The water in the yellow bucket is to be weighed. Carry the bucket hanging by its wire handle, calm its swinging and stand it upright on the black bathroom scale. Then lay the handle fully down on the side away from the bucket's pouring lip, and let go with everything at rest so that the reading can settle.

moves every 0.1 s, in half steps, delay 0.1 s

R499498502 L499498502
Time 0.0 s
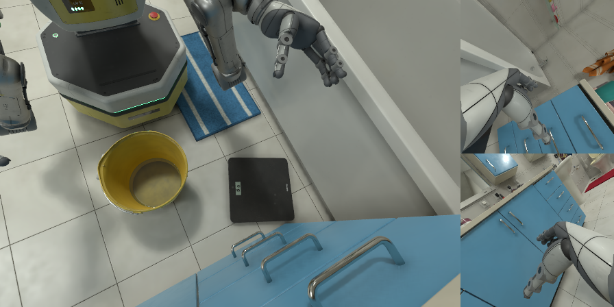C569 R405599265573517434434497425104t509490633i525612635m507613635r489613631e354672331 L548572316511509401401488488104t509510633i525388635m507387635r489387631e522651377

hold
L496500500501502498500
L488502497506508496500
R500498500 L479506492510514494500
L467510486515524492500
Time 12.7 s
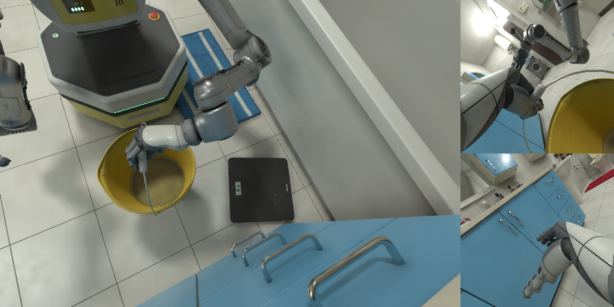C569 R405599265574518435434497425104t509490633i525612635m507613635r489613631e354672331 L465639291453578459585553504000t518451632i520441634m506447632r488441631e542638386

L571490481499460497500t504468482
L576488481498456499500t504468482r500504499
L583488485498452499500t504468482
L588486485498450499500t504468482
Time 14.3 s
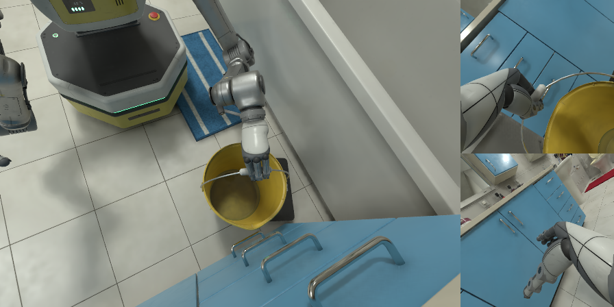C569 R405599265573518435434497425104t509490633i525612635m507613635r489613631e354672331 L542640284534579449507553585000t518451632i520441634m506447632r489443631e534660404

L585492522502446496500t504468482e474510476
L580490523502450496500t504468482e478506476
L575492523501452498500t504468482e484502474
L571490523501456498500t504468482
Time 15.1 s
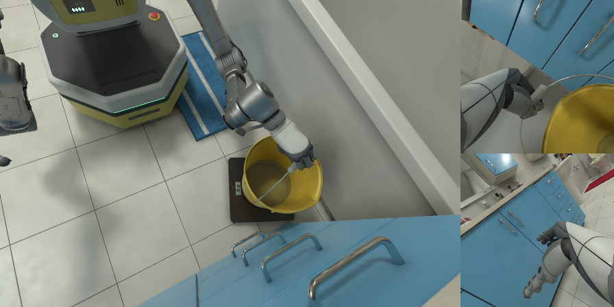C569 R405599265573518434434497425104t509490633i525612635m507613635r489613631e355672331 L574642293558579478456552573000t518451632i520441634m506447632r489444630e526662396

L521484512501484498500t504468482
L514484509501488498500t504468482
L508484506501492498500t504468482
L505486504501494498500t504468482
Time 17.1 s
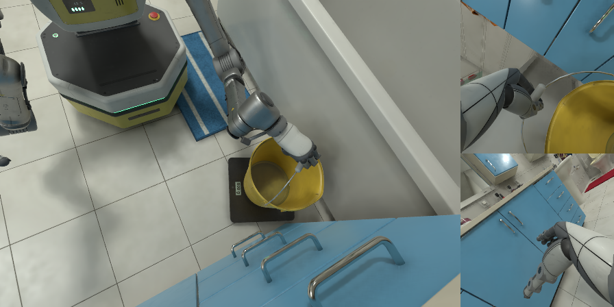C569 R405599265573518434434497425104t509490633i525612635m507613635r489613631e355672331 L580648296561578487447552567000t519451632i520440635m506447632r489444630e524663395

L497496501t503470483
Lt503470483
L500504500t501484493i497511496m500502499r500502499
L499504502500500500500t500501500i499500500m500501500r500501500
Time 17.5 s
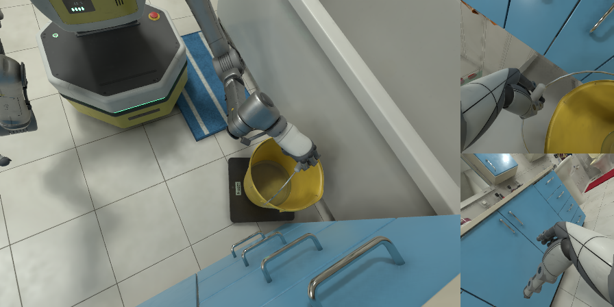C569 R405599265573518434434497425104t509490633i525612635m507613635r489613631e355673331 L580648296560579487447552567000t519450631i527442634m506447632r489443630e524663395

L493502505500498500500i499499500m500499500r500499500
L486500511500494500500t500501500
L481498515498490499500i500499500m500498500r500499500
L476498517498488499500t500501500m500498500r500499500
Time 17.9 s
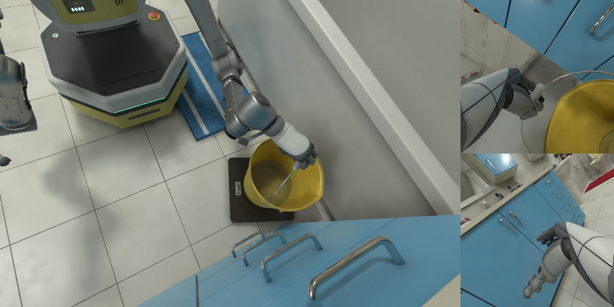C569 R405599265573518434434497425104t509490633i525612635m507613635r489613631e355673331 L578648297561578488445553565000t518452632i526439635m506446632r489442631e523664395

L473498518498486499500t500503500i500497500m500497500r500497500
L468500520498484499500t498511501i500494500m500491502r500490500
L464504523498486499500t497518502i499490501m500486503r500490500e479512501
L464510525499488497500t497520502i499488501m501485503r500485500
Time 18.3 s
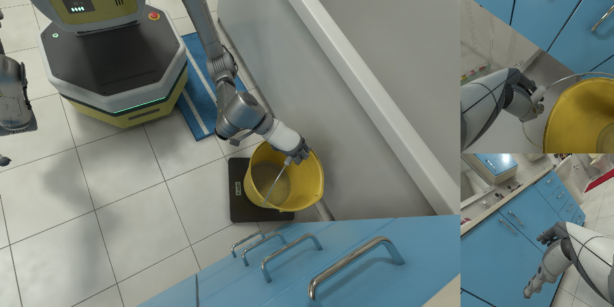C569 R405599265573517434434497425104t509490633i525612635m507613635r489613631e355673331 L572649301562578493439554558007t517459632i526434635m506439633r489435631e518667394

L464518523498492499500t498515501i499488500m501486501r500488500
L464526523498496499500t498511501i500489500m501487501r500488500
L462528524t499509500i500489500m500488500r500490501
L458530522498500499500t498510500i500489500m500489500r500490500
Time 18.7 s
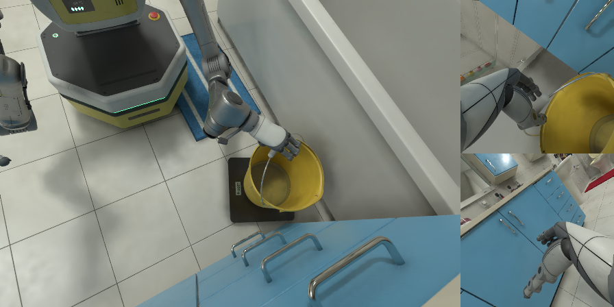C569 R405599265574517434434497425104t509490633i525612635m507613635r489613631e355672331 L565653307563577495437556554044t514479634i525419636m507420635r489419631e513671397

L457532519i500493500m500492500r500493500
L460538518498500499500i500497500
L466546515498500499500
L474554512496500498500t500501500e483520534
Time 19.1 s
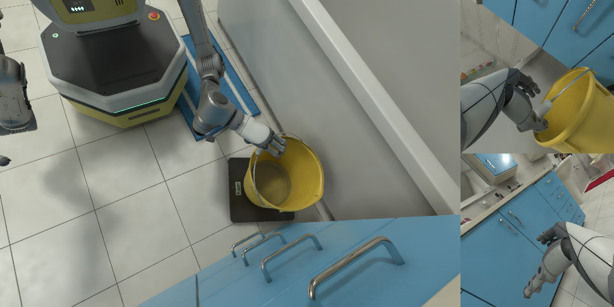C569 R405599265574517434434497425104t509490633i525612635m507613635r489613631e355672331 L556661310564576493437557553061t512488634i525410636m507411635r489411631e508676403

L485558508e489516532
L493558505498500499500e490512529
L496554503497502501500
L499548502t500499500
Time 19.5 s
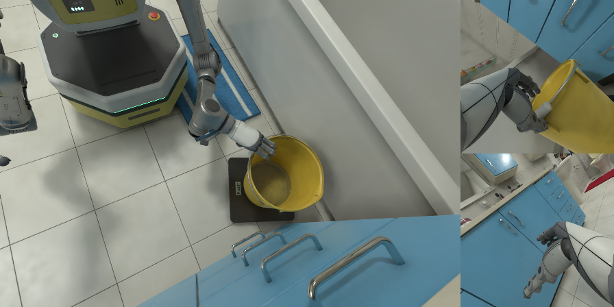C569 R405599265573518434434497425104t509490633i525612635m507613635r489613631e355672331 L553673312565576492438559552063t512489634i525410636m507410635r489410631e504680410

L499538502498500499500t500498499
L496522503
L496510503
hold
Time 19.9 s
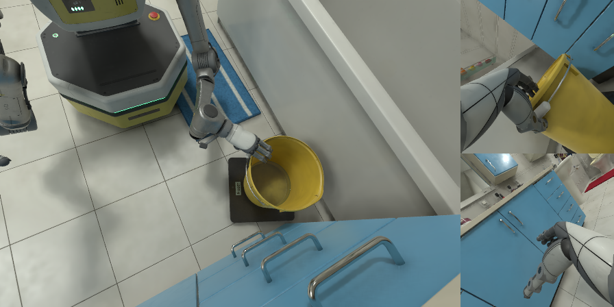C569 R405599265573518434434497425104t509490633i525612635m507613635r489613631e355672332 L553680312565575491438560552061t512487633i525410636m507410635r489410631e503681414

Lt500500501
hold
hold
L492496507
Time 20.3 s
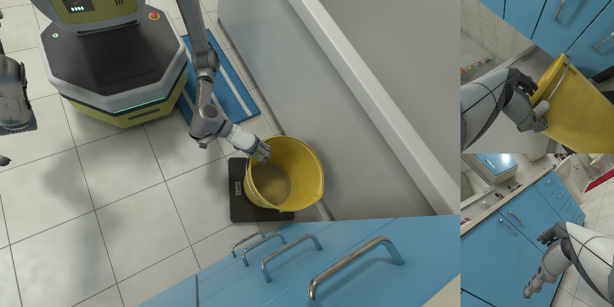C569 R405599265573517434434497425104t509490633i525612635m507613635r489613631e355672332 L553681312565575491438559552061t512487634i525410636m507410635r489410631e503682414

L486494511
L480486513
L480476513t500502500i500498500m500498500r500498500
L483466512t499506500i500495500m500495500r500494500
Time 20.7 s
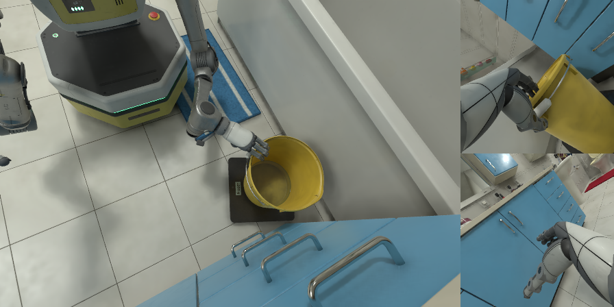C569 R405599265574517434434497425104t509490633i525612635m507613635r489613631e355672332 L550679314565575491438559552061t512487634i525410636m507410635r489410631e501682415

L486458511t499509500i500492500m500492500r500491500
L484450510t498510500i500490500m500490500r500490500e503498490
L480446515t498510500i500490500m500489500r500490500
L469442523t498510499i500490500m500489500r500490500
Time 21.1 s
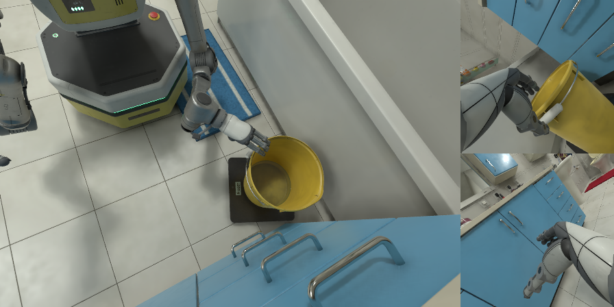C569 R405599265574517434434497425104t509490633i525612635m507613635r489613631e355672331 L546670317565575491439559552082t511498634i525400636m507400635r489399631e500682414

L462436528t498510499i500491500m500489500r500489500e501496489
L470430521t499507499i500494499e523486480
L483430512i500497499e530480470
L493446505e519484471
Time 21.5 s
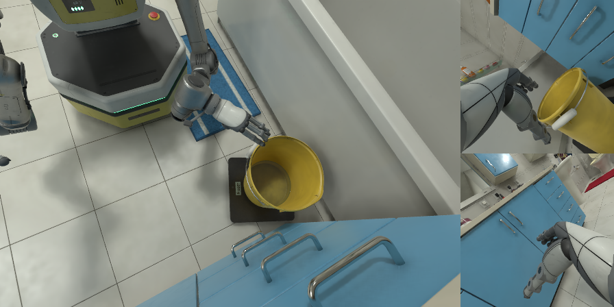C569 R405599265573517434434497425104t509490633i525612635m507613635r489613631e355672331 L540657321565575491439560552104t509510633i525391636m507388635r489387631e502681412

L498468504
L500486500
L500494500
hold
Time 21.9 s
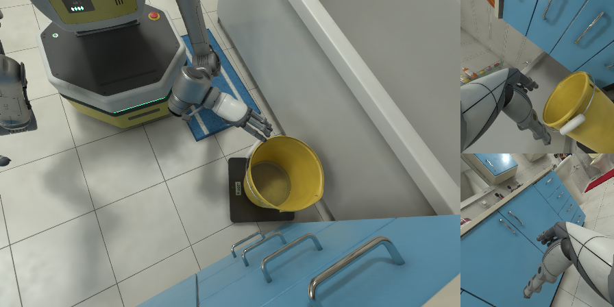C569 R405599265573518434434497425104t509490633i525612635m507613635r489613631e355672332 L539651321565576491438559552104t509510633i525391636m507387635r489387631e504679407

hold
hold
hold
hold
